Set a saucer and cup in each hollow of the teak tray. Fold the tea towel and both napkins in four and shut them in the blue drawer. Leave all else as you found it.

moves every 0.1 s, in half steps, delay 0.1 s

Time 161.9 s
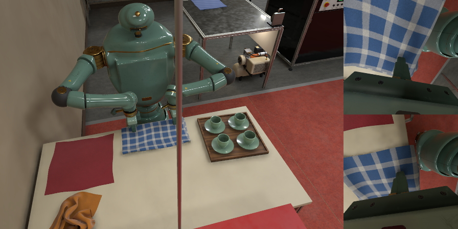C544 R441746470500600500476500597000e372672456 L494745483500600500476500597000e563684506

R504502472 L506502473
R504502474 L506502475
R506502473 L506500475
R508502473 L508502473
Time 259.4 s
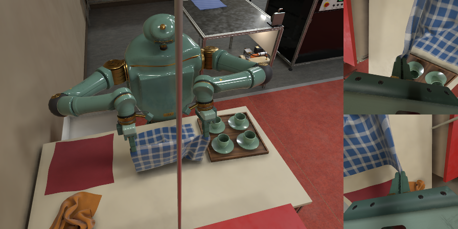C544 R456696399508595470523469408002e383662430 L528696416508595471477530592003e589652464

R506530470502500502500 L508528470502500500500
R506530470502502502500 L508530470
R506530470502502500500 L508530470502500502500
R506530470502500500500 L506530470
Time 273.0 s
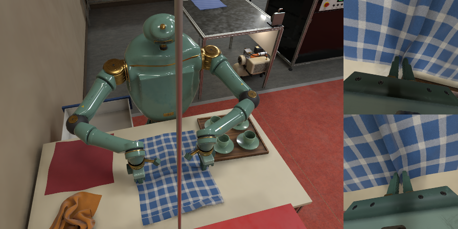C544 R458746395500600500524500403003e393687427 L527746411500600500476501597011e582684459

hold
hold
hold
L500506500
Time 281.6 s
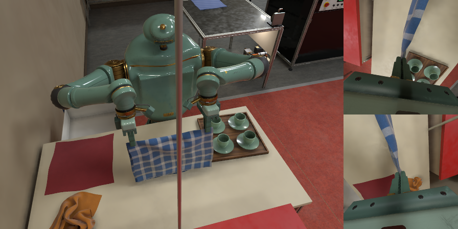C544 R458680393505598480523480405003e390649428 L527680409505598480476520595003e583641463

hold
hold
hold
hold
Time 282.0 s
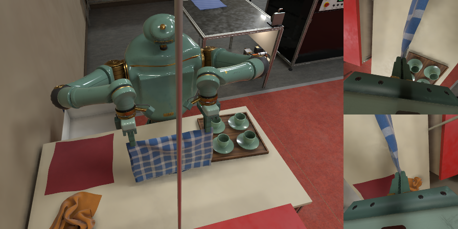C544 R458680393505598480523480405003e390649428 L527680409505598480476520595003e583641463

hold
hold
hold
hold
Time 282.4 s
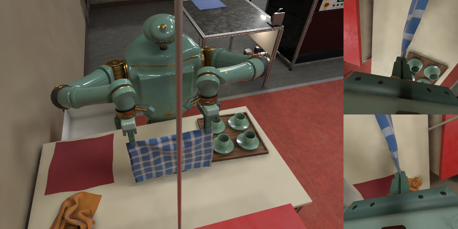C544 R458680393505598480523480405003e390649428 L527680409505598480476520595003e583641462

hold
R500500500 L500498498
R500500496 L500498496 B498500500
R500498494 L500500494 B496500500
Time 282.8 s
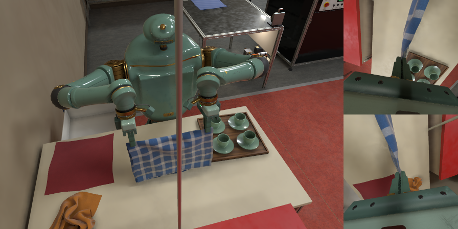C544 R458680393505598480523480405003e390649428 L527680409505598480476520595003e582641462

R500496492 L502498492 B495500500
R503498488 L503498488 B493500500
R503500484 L503500484 B492501500
R503498484 L503498484 B490501500
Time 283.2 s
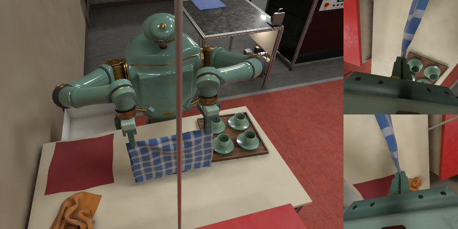C544 R458680393505598480523480405003e391649429 L527681409505598481476520595003e581642464

R505498480 L505498482 B489500500
R503500478 L505498480 B488500500
R503500476 L505500474 B487501500
R505498474 L506500472 B486501500
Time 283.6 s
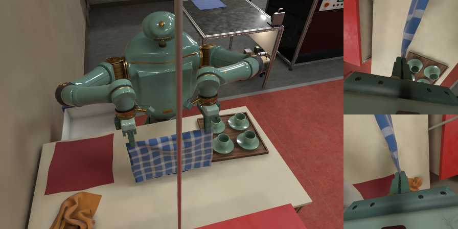C544 R458680393505598481523480405003e393650432 L527680409505598481476520595003e578643467

R506496472 L505498474e485512487 B485501500
R504498472498500500500 L506498472 B484501500
R506500470 L506500470 B483501500
R508498470e523512489 L506498470 B484500500
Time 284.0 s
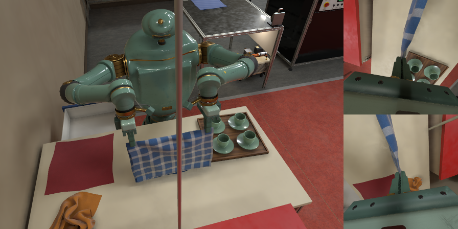C544 R458680393505598480523480405003e395651437 L527681409505598481476520595003e574645471

R506498470 L508498470 B484500500
R504500468 L506500468 B483501500
R506498470 L506498470 B483501500
R508498472 L506498472 B484501501
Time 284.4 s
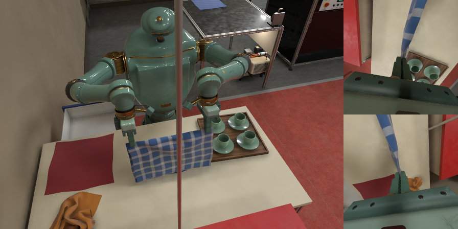C544 R458680393505598480523480405003e399653442 L527681409505598481476520595003e568646475

R506500470 L506500470 B484501501
R504500470 L506500470 B484501500
R505498474 L505498474 B485501500
R503496476 L505496476 B487500500
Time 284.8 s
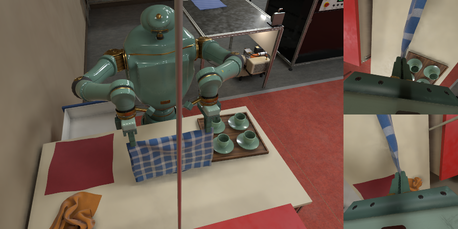C544 R458680393505598480523480405003e403653447 L527681410505598481476520595003e562647480

R505498476 L505500476 B488500500
R503500478 L505500478 B488501500
R505500482 L503498482 B489501500
R503496486 L503496486 B491500500
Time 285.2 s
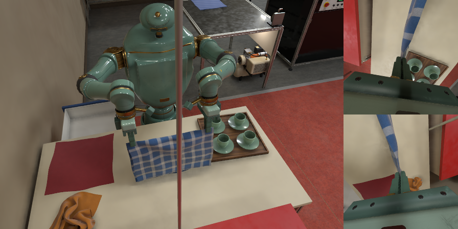C544 R458680393505598480523480405003e407653452 L527681410505598481476520595003e555648483

R501498486 L503500486 B492500500
R501500488 L501502488 B494500500
R504500494 L502498494 B496500500
R502498496 L502498496 B497501500
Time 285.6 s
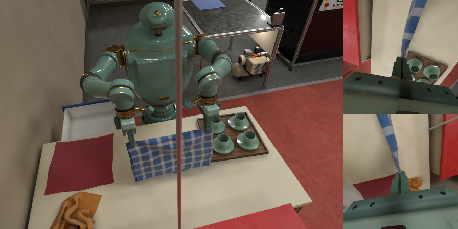C544 R458680394505598480523480405003e410653455 L527681410505598480476520595003e550648486

hold
hold
hold
hold
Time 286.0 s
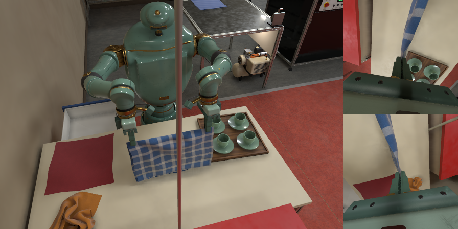C544 R458680394505598480523479405003e411653455 L527681410505598480476520595003e549648486

R498504508 L496504508498500500500
R493512516498500500500 L493510518
R489520523 L491518526498500500500
R486524529496500498500 L486522531498500500500
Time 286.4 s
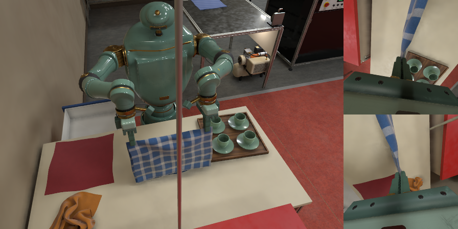C544 R457682396505598479523478405003e408654455 L526682412505598479476522595003e553649487

R486526533 L484524533496500500500
R486526533498500500500 L486524533
R488528531 L488526535
R490528532500500500500 L490528534500502500500
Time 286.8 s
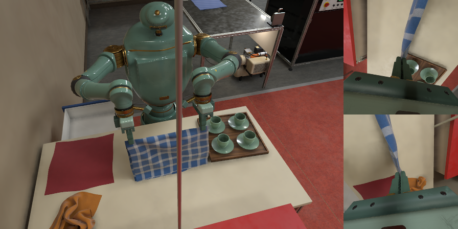C544 R455687401505597477523476406003e398658457 L524687418506597476476524594003e562652489

R492528532 L492530532
R492530534 L492530532
R492530534 L492530534
R492530532 L492528534
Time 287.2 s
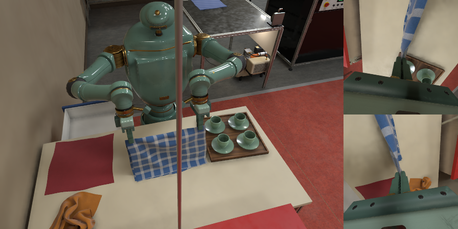C544 R453694408506597476523476406003e391662459 L522694425505597476477525594003e568655491

R492530532 L492530532
R492528532 L492530532500498498500
R492530532 L492530532
R494530534 L492528532
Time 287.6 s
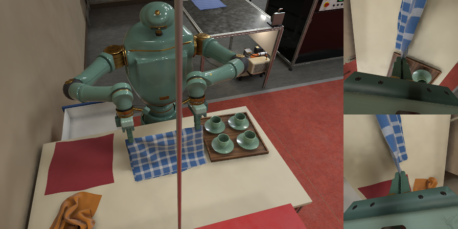C544 R451701415506597476523476406003e386666461 L520701433506597476476525594003e572658492

R492530534 L492530532
R492530532 L492530532
R492530532 L492530532
R492530532 L492530534
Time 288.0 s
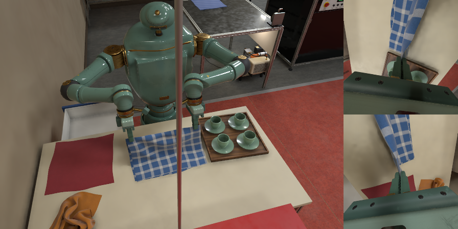C544 R449708422506597476523476406003e381669463 L518708439506597476476525594003e575660494

R494530532 L492530534
R492530532 L492530532502500500500
R492530534 L492530532
R492532534502500500500 L492532532
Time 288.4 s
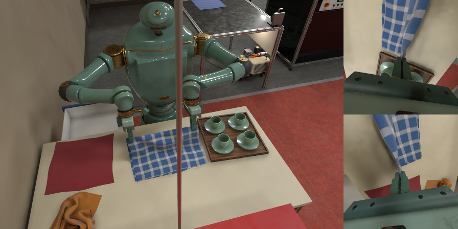C544 R447715429506597477523476406003e377672466 L516715446506597477476524594003e577663495

R492530532 L492530532
R494530532502500500500 L492530532502500500500
R492530532 L494532532
R492530532502500500500 L494532532502500500500
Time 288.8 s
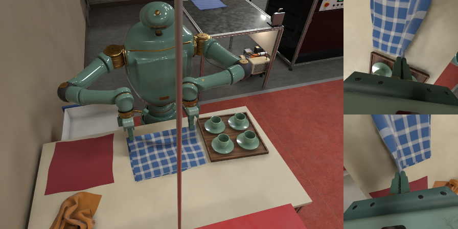C544 R446722436506597478523477406003e374675468 L515722453505597478476523594003e578666495

R494530532 L492530532
R492532532502500502500 L492530532502500500500
R492532532 L492530532
R492530532502500500500 L492530532
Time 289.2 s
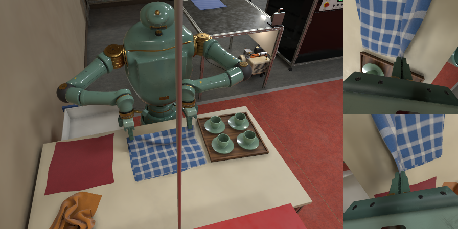C544 R444729442505598479523478405003e371678471 L513729459505598479476522595003e579670496

R492530532 L492530532502500500500
R492530534502500500500 L492530534
R494528536 L492528534502500500500
R492526536504500500500 L492528536
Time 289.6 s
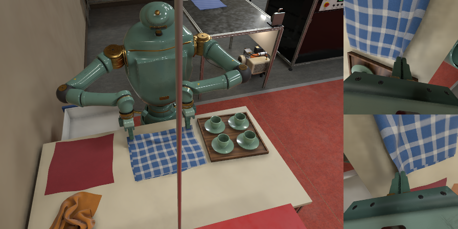C544 R442736449505598480523479405003e368681473 L511735466505598480476521595003e579673496

R490524534504500502500 L492524534504500500500
R492520532504500502500 L492520532
R495514526504500500500 L493514526504500500500
R497508518 L495508518
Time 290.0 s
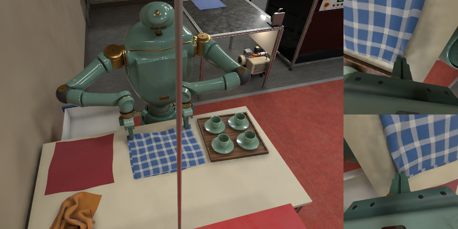C544 R441740456504598482523482404003e367683475 L510740473505598482476519595003e579676496

R497504510 L497504510
Le504510504
hold
hold
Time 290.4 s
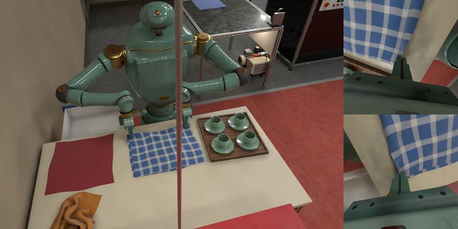C544 R440741458505598483523483404003e366684476 L509741475504598483476518595003e578678496

R500498506504500502509 L500498506504500502510
R497500512508500502529 L497498514508500502530
R497500518512500503500 L497498518512502505500
R495498522516500505504 L495498522516502505503
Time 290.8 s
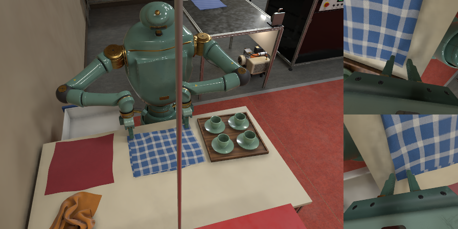C544 R440741459503599487524487404032e366683476 L509741477503599487476514596033e579678497

R494496528520500505500 L494496528522500505500
R494494530524500505500 L492494530526500505500
R495488526524500505500 L493486526524500505500
R497478518520500505500 L495476518520500505500
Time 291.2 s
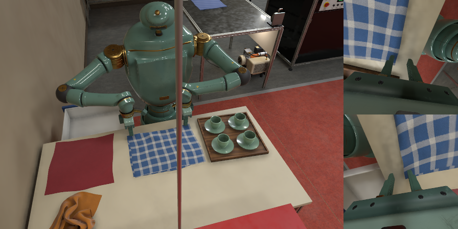C544 R439741465499600502524502403036e367682475 L508740482499600503476497597036e579677497

R500464504512500503500 L498464504
R502454492502500500500 L502454492502500502500
R503448486 L503450486498500500500
R503450484498500500504 L505450482496500500505
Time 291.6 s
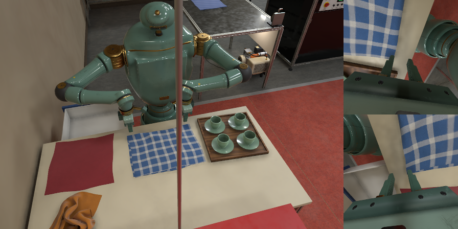C544 R439734465498600509524509403036e368678473 L508734483497600509477490597036e580672496

R499456480496504500500 L509454476496504500500
R493462478496510500513 L516460469496510500516e502484502
R487472479496518500500 L520468461496520500500
R485480479496526500511 L527478453496526500512
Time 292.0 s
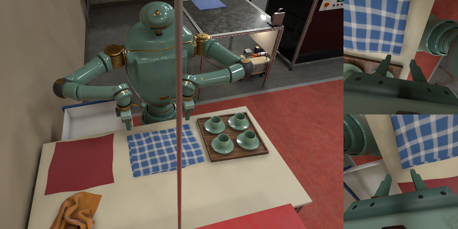C544 R438724461498600506520507402052e368672472 L510724477498600506480493598052e580666497

R483486477496530500500 L531482448496530500500
R481488475496532500512 L531486448496530500511
R479490475496532500500 L531486446496530500500
R479490477496530502509 L531486448494530500509
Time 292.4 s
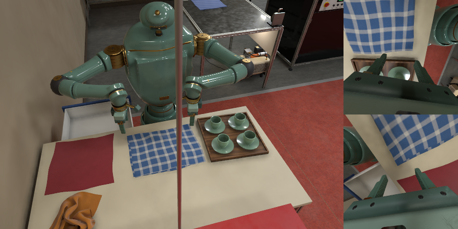C544 R434721455500600503496503400075e365670474 L517719465499600504504496600075e581667498

R481490479496528502500 L531484452494528502500
R483490481496524500504 L526488457496524500505
R487492485496518500500 L520490467496520500500
R491494489498514500500 L513494477496514500500
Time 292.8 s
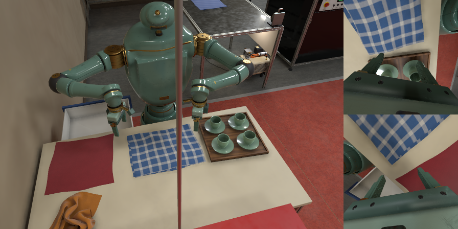C544 R430719450500600501477501403088e363668476 L523717455500600502523499597089e582668498

R494496496 L509496488498506500500
R498498498 L502498496
hold
hold
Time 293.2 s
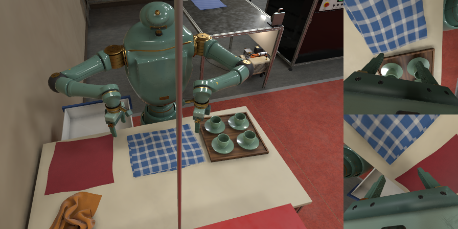C544 R429718449500600500473500404088e362668477 L524716452499600501528500596089e581669497

B500500499
B500500493
B501501480
B501501466
B501502453
